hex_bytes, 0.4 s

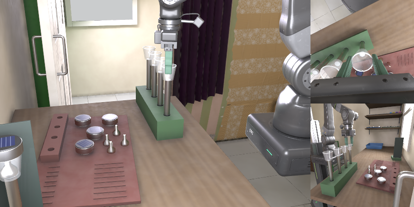R 46 293 982, 0 100 0, -6 0 -100, 47. Camera 527, 1 39 92, 100 -1 0

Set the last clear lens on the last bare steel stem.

7FC8057F0800800800715
